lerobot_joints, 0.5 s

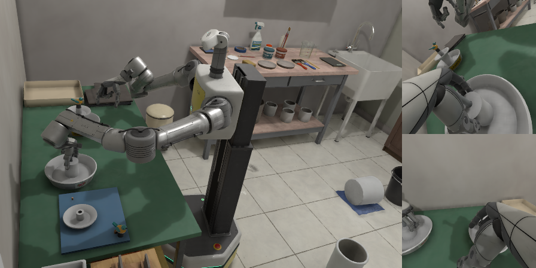R joints 46 36 -33 144 34 -113 102, 544 -98 221, 16 46 -87, 94 -33 0, 46, tips 12 8 134, 16 93 135, 7 47 80, -11 43 71. L joints 77 51 -73 79 123 -67 -66, 687 173 80, 1 0 -100, 18 98 0, 56, tips 13 -14 134, 26 -86 136, 8 -86 136, -11 -47 60. Torso joints 657. Base. Camera 522 1380 1008, -26 -81 -53, -97 21 15
{"right_j1.pos": 45.7, "right_j2.pos": 36.4, "right_j3.pos": -33.5, "right_j4.pos": 144.4, "right_j5.pos": 34.0, "right_j6.pos": -112.6, "right_j7.pos": 102.1, "right_grip.pos": 44, "right_thumb_x.pos": 11.5, "right_thumb_y.pos": 7.7, "right_thumb_z.pos": 134.3, "right_index_x.pos": 15.8, "right_index_y.pos": 93.2, "right_index_z.pos": 135.4, "right_middle_x.pos": 7.0, "right_middle_y.pos": 46.7, "right_middle_z.pos": 80.5, "right_ring_x.pos": -11.0, "right_ring_y.pos": 43.3, "right_ring_z.pos": 70.8, "left_j1.pos": 76.7, "left_j2.pos": 51.2, "left_j3.pos": -73.2, "left_j4.pos": 78.9, "left_j5.pos": 123.2, "left_j6.pos": -66.7, "left_j7.pos": -66.2, "left_grip.pos": 54, "left_thumb_x.pos": 12.6, "left_thumb_y.pos": -14.0, "left_thumb_z.pos": 134.2, "left_index_x.pos": 26.1, "left_index_y.pos": -85.9, "left_index_z.pos": 135.5, "left_middle_x.pos": 7.6, "left_middle_y.pos": -85.6, "left_middle_z.pos": 135.9, "left_ring_x.pos": -10.6, "left_ring_y.pos": -46.6, "left_ring_z.pos": 60.3, "t1.pos": 656.5, "forward.pos": 0.0, "left.pos": 0.0, "turn_left.pos": 0.0}

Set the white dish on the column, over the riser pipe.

{"right_j1.pos": 45.7, "right_j2.pos": 36.4, "right_j3.pos": -33.6, "right_j4.pos": 144.4, "right_j5.pos": 33.9, "right_j6.pos": -112.6, "right_j7.pos": 102.2, "right_grip.pos": 44, "right_thumb_x.pos": 10.8, "right_thumb_y.pos": 7.3, "right_thumb_z.pos": 134.3, "right_index_x.pos": 15.8, "right_index_y.pos": 93.3, "right_index_z.pos": 135.4, "right_middle_x.pos": 7.1, "right_middle_y.pos": 46.8, "right_middle_z.pos": 79.7, "right_ring_x.pos": -11.0, "right_ring_y.pos": 43.5, "right_ring_z.pos": 70.6, "left_j1.pos": 81.9, "left_j2.pos": 55.2, "left_j3.pos": -71.4, "left_j4.pos": 80.5, "left_j5.pos": 126.5, "left_j6.pos": -71.9, "left_j7.pos": -63.6, "left_grip.pos": 66, "left_thumb_x.pos": 11.5, "left_thumb_y.pos": -7.9, "left_thumb_z.pos": 134.2, "left_index_x.pos": 26.1, "left_index_y.pos": -92.7, "left_index_z.pos": 135.6, "left_middle_x.pos": 7.6, "left_middle_y.pos": -93.4, "left_middle_z.pos": 135.9, "left_ring_x.pos": -10.5, "left_ring_y.pos": -43.6, "left_ring_z.pos": 70.3, "t1.pos": 656.8, "forward.pos": 0.1, "left.pos": 0.0, "turn_left.pos": 0.0}
